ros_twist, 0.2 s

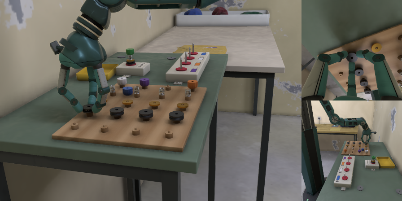R 443 298 37, 0 0 -100, -54 -84 0, 27, tips 0 -21 153, 19 11 152, -19 11 152. Base. Camera -68 785 292, 54 -77 -34, -83 -56 -4

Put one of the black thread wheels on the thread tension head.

twist: {linear: {x: -0.002, y: -0.035, z: 0.109}, angular: {x: 0.00, y: 0.00, z: -0.09}}
gripper: {position: 0.012}
thumb: {thumb_x: 0.000, thumb_y: 0.000, thumb_z: 0.000}
index: {index_x: 0.000, index_y: 0.000, index_z: 0.000}
middle: {middle_x: 0.000, middle_y: 0.000, middle_z: 0.000}
cmd_vel: {linear: {x: 0.000, y: 0.000}, angular: {z: 0.00}}
